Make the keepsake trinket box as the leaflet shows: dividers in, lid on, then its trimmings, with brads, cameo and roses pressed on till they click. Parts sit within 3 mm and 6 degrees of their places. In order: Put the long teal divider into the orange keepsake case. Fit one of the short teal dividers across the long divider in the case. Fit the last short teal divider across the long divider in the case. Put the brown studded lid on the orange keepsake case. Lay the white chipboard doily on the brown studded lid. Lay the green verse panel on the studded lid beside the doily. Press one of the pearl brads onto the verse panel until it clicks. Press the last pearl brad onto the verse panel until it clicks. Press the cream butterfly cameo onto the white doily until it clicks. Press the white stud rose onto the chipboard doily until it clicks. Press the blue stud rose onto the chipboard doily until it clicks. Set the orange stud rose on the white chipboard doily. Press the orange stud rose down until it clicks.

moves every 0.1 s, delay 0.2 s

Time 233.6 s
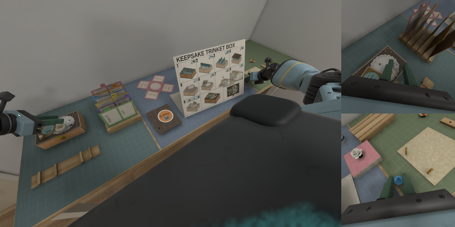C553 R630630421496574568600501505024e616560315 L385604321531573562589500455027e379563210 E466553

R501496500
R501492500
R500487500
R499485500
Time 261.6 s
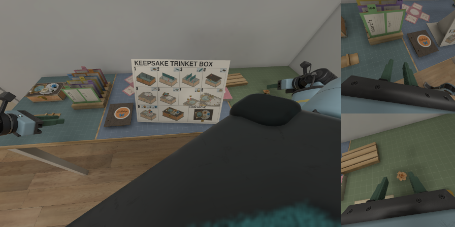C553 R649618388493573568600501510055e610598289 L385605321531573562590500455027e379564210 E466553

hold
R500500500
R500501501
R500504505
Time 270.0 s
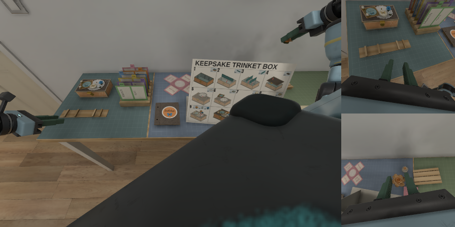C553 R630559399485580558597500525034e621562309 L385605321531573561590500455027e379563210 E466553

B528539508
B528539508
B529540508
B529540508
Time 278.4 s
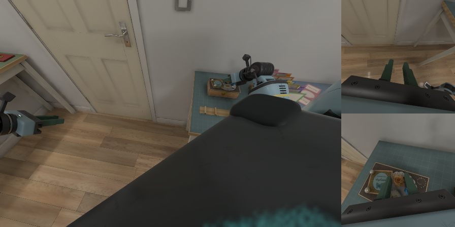C553 R584616401475573564594501535034e603602293 L385605321531573562589500455027e379564210 E466553

hold
R500496500
R500491500
R501484498
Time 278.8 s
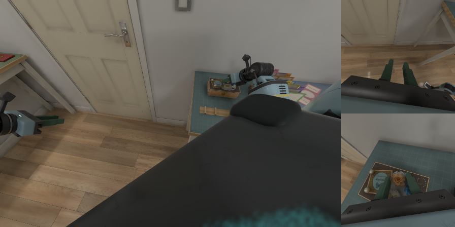C553 R584617401475573564594501535042e603602293 L385605321531573561589500455027e379564210 E466553

R502479495
R502478493
R503480492e504497501
R502485494e502498501
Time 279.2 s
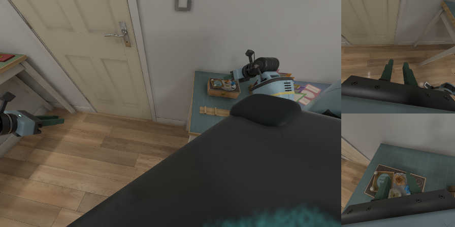C553 R585609400475573564594501535042e605600294 L385605321531573562589500455027e379564210 E466553

hold
hold
R500501500
hold
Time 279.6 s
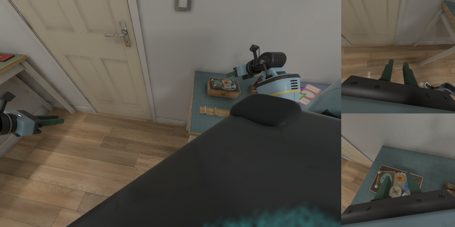C553 R585604398475573564593500535042e606599294 L385604321531573562589500455027e379563210 E466553

R500497500498498499500
R500493500495496498500
R499489501492493496494
R498487501490491495500
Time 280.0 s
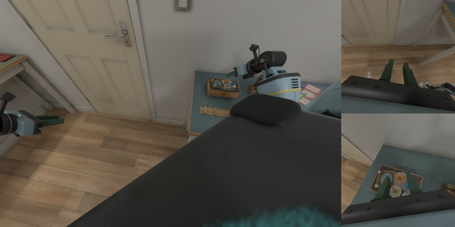C553 R585603398475574562593500537042e607598295 L385604321531573562589500455027e379564210 E466553

R498486501489490494479
R498486501488489493500
R499488501488488492486
R500491501488489492500
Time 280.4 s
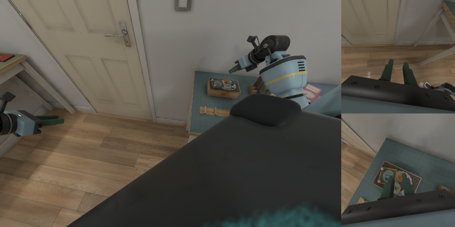C553 R584598398474585546587499550021e610588303 L385604321531573562589500455027e379563210 E466553

R499497501489489492493
R500503501489489492500e491480519
R500509501489489491500
R500514501490489490500
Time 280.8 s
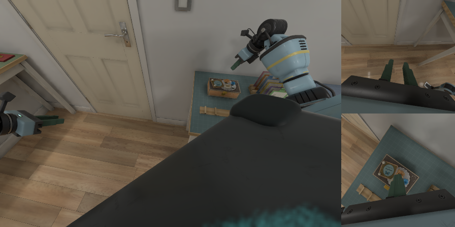C553 R584595399479594526577499564000e611574313 L385605321531573561589500455027e379564210 E466553

R501519501490489490500
R500521501491490490500
R500520502493491491500
R500519501494492492500
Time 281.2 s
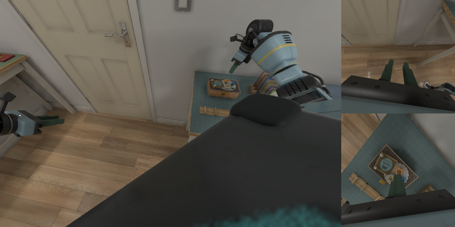C553 R584602399490599509565500576000e605569321 L385605321531573561590500455027e379564210 E466553

R501513501496494494500
hold
hold
hold
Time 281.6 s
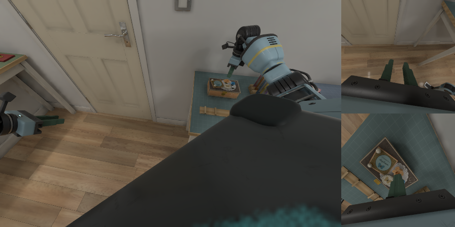C553 R584609400500600500557500582000e598569325 L385605321531573561589500455027e379564210 E466553

R500505500
R500510499
R500512499499500501500
R500510500
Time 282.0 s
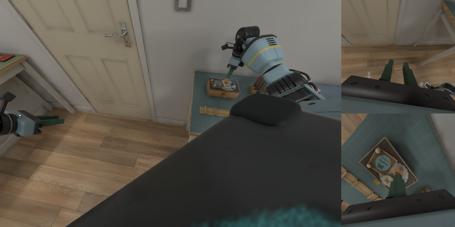C553 R584610400500600501557499582000e598569325 L385605321531573562589500455027e379564210 E466553

R500509500
R500509500
R500508500
R500510500
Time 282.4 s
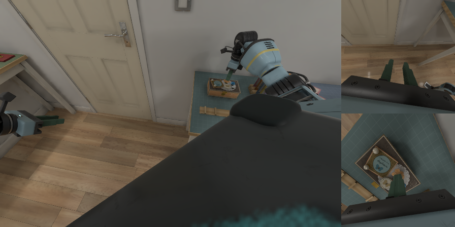C553 R585615399499600500557501582000e598570324 L385605321531573562589500455027e379564210 E466553

R500513500
R500516500
R500519500
R500521500
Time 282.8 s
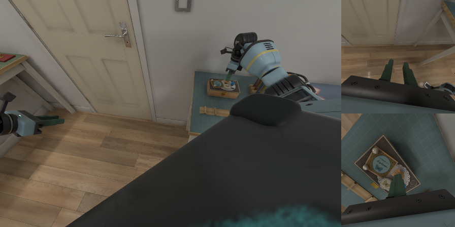C553 R585615400499600501557500582000e598571325 L385605321531572562589500455027e379564211 E466553

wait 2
R500522500
R500523500
hold
R500524500
hold
R500525500
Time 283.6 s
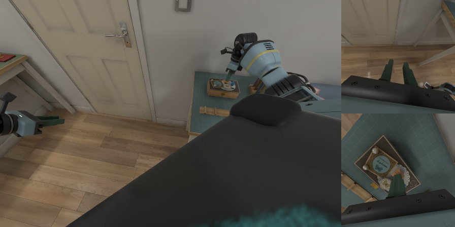C553 R585615401499600502557499582000e599571325 L385605322531572562589500455027e379564212 E466553

hold
R500526500
hold
hold
R500527500
hold
R500528500
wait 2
R500524500
R500520500
R500514500
R500508500
R500500500e498503500
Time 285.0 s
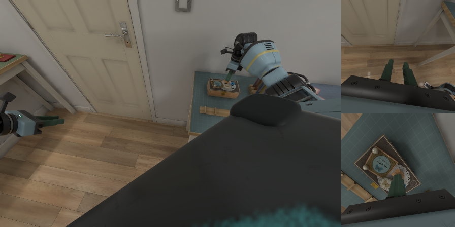C553 R585615400499600501557500582000e599571325 L385605321531572562589500455027e379564211 E466553

R500491499500501500510
R499481497503502501507
R498475495505504503510
R497477491506506505500
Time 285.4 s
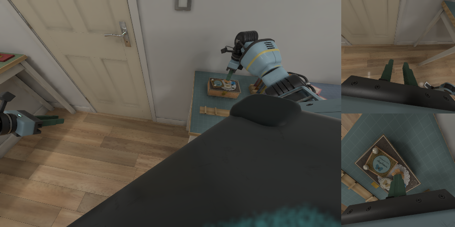C553 R585613399499600500557501582003e598571324 L385604321531573561589500455027e379563210 E466553

R496480489508508507512
R495482487510510508500
R494482486511511509511e525507474
R494482485511511509500
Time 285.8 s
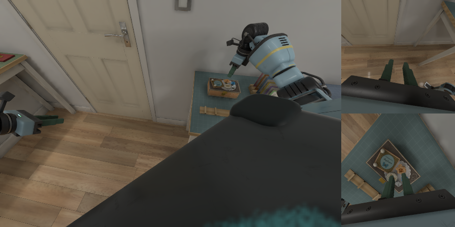C553 R583603396493599510564497577023e607570318 L385604321531573562589500455027e379563210 E466553

R495483485511511509510
R495483485511511509500
R496483485511511509511
R496482485511511509500
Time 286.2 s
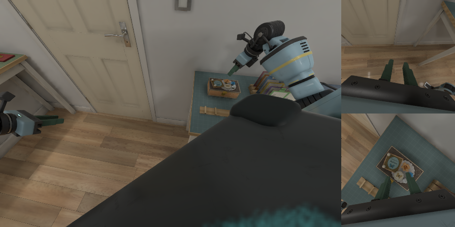C553 R581595389483594529577494564044e616574308 L385604321531573562589500455027e379563210 E466553

R496482485511511509509
R497483485511511509500
R497484486510510508506
R497486489508508507500
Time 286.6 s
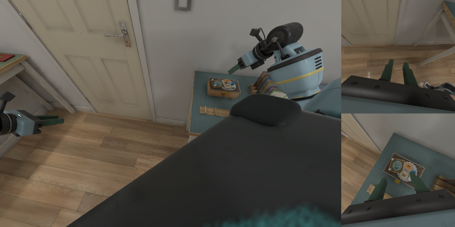C553 R579587382477585548587496549064e616585299 L385604321531573562589500455027e379563210 E466553

R498489492506507505500
R499495495504504503500
R499499498
hold
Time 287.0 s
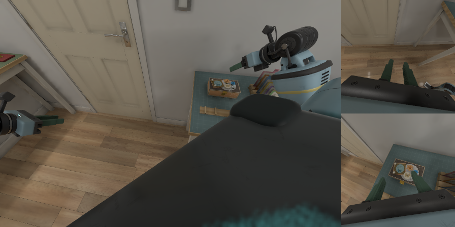C553 R578580377476575562593500537070e614593293 L385604321531573562589500455027e379563210 E466553

hold
hold
hold
hold
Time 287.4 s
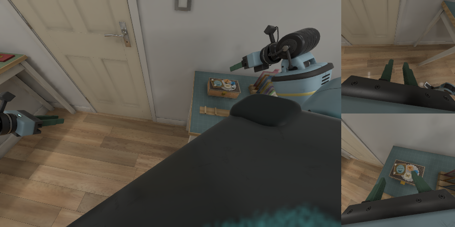C553 R578580377476574563593500536070e613594292 L385604321531573562589500455027e379563210 E466553

hold
hold
hold
hold
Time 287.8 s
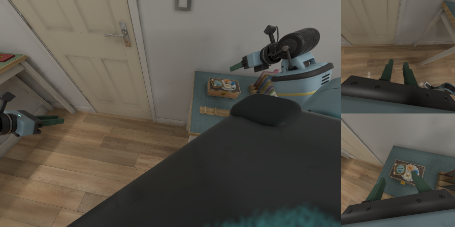C553 R578580377476574563593500536070e613594292 L385604321531573562589500455027e379563210 E466553

hold
hold
hold
hold
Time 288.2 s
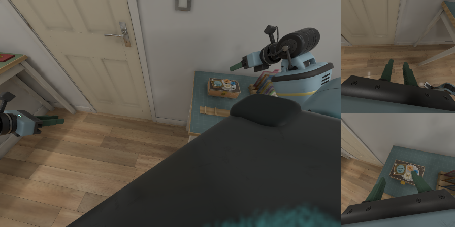C553 R578580377476574563593500536070e613594292 L385604321531573562589500455027e379563210 E466553

done
